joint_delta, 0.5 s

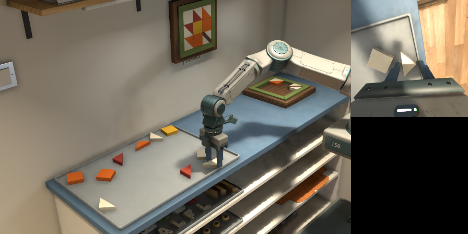R joints -115 -69 -117 77 -62 71 10, 578 -334 32, -1 0 -100, 15 99 0, 53. Torso joints 443. Base. Camera 1620 627 918, -60 -67 -44, -73 68 -5

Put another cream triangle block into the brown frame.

R501499499502499498501482 B500500500
